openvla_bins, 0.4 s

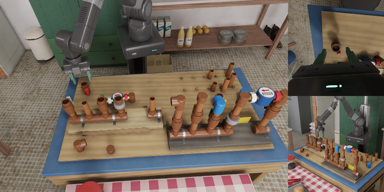R -305 -79 959, 3 66 75, 98 -18 11, 65. Base. Camera 763, -3 -66 -75

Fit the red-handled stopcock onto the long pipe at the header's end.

128 131 133 128 128 128 150 128 128 128
